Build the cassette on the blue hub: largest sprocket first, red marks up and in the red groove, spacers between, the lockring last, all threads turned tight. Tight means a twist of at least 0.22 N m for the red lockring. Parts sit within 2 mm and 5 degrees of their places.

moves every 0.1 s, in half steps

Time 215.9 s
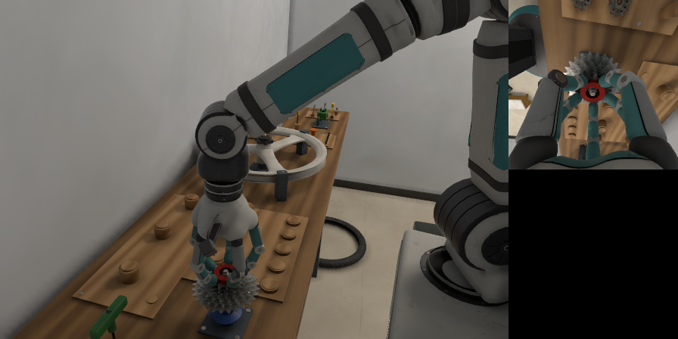C526 R493607373500600500454500589039t500472647i526492647m516522647r484522647l473492647e581493373

R501502501500520500500t500507497i490503495m494492495r506492495l511503495
R501502501500534500500t500512494i483505491m490486491r510486491l518504491
R501502501500556500500t500514493i481506490m488484490r511484490l520505489
R501500501500574500500i483507490m489486491r509485491l520503489
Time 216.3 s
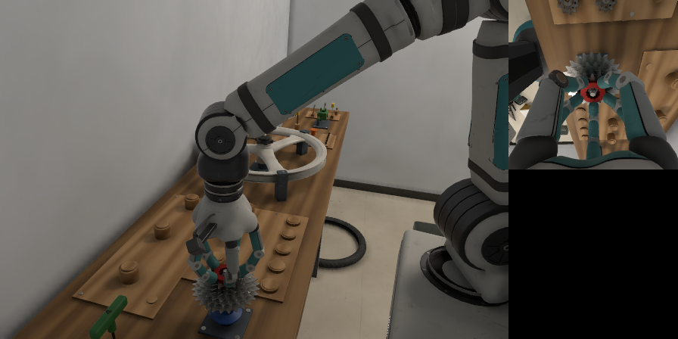C526 R493607373500600500477500597034t500474645i524491645m514520645r486520645l475494646e581493373

R501502501499584501500t500512494i484508491m491488493r508487493l519502491
R503506500500586500500t500505497i487506492l516503492
R503506500500586500500t500506497i486506492m492488493r508488493l517504492
R503506500500588500500
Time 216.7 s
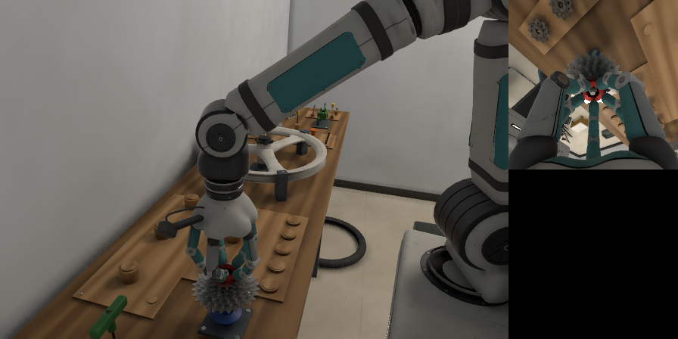C526 R493606373500600500536500593028t500479643i521491644m513518644r488519644l477494645e582493373

R501506501500592500500
R500506500500594500500
R500506500500586500500
R500506500500574500500
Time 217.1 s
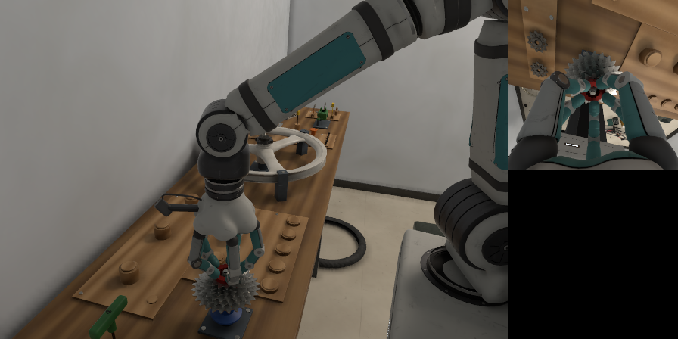C526 R494606373500600500585500553028t500479643i521491644m514518644r488519644l477495645e582493373

R500506500500558500500
R500506500500546500500
R500506500500532500500
R499506501500520500500
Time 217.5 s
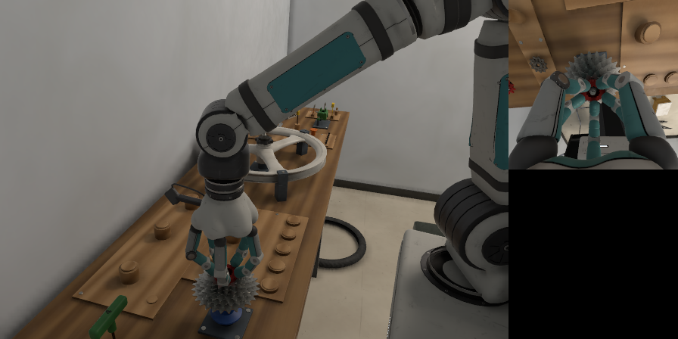C526 R494606373500600500598500521028t500479643i521491644m514518644r489519644l477495645e582493373

R499506501500510500500
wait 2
Rt500506497
Rt500503499i490505495m494493496r504491496l512501495
R500504503t500496502i500502500m500501500r498499500l502498500
R500504503500500503500t500491503i507500502m504506502r494504502l495496502
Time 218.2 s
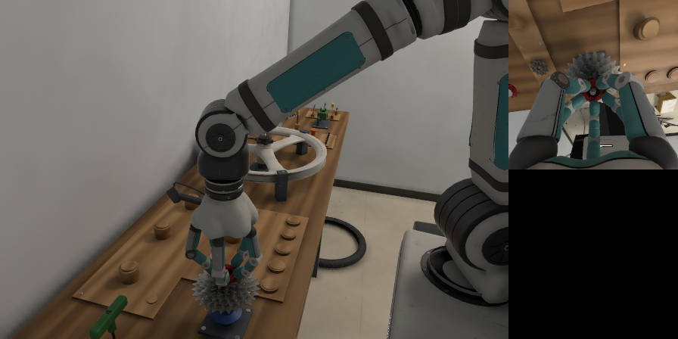C526 R494606373501600500599499517028t500479643i521491644m514518644r489520644l477495645e581493373

R501504501501498501500t500490504i508500502m505508503r493506503l494495502
R501504501500496500500t500489503i509499502m505508503r493506503l493494502
R501502501500482500500t500496501i504499501m502504501l494496501
R501498501500464500500t500499500m500501500r499501500l498499500
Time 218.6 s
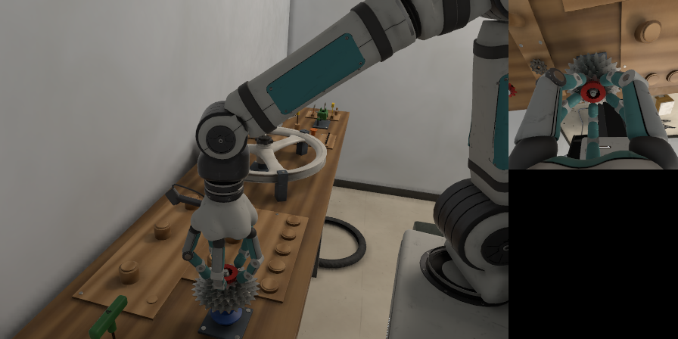C526 R493607373500600500597500523047t500468647i530491646m518525647r481525647l470490647e582493373

R501498501500434500500t500502500i499500500m500499500l500501500
R501500501500408500500
R501498501500396500500t500501500r501500500l501501500
R503498500500392500500
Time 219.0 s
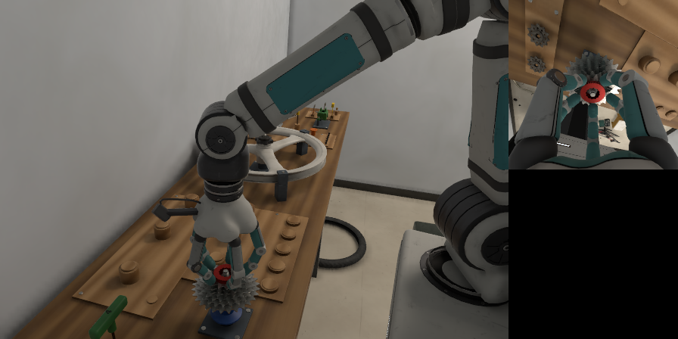C526 R493607373500600500567500574045t500470647i529491646m518525647r482525647l470490647e581493373

R501498501500392500500
R501500501500392500500
R501500501500394500500
R503498500500394500500
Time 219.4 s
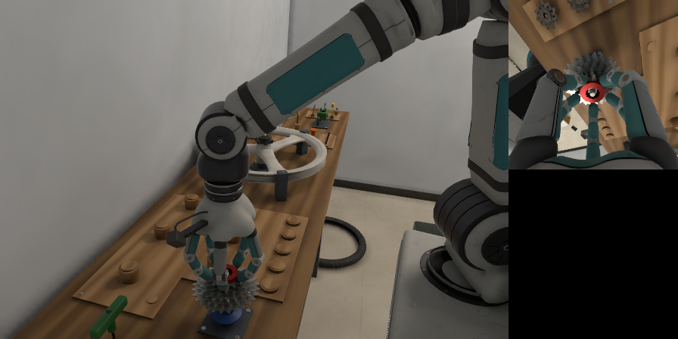C526 R493607373500600501495499600045t500470647i529491646m518525647r482525647l471491647e581493373

R504498502500406500500
R503498503500444500500
hold
hold
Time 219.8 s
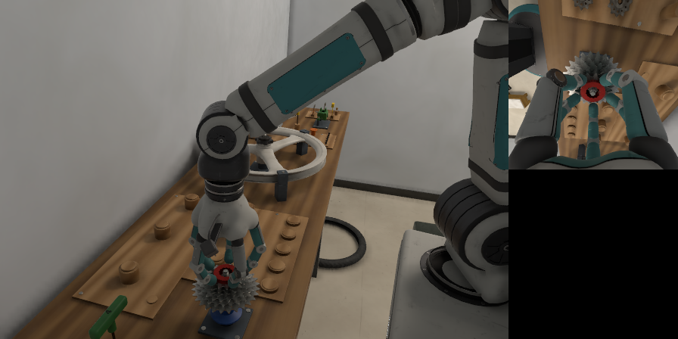C526 R493607373500600501452499588045t500470647i529491646m518525647r482525647l471491647e582493373

R503500500t500501500m499499500r500499500
R503500500499502501500t500505500i496501500m497496500r503496500l504501500
R501502501499504501500t500505500m496496500r503495500l505501500
R501502501500508500500t500501500i496501500r500499500
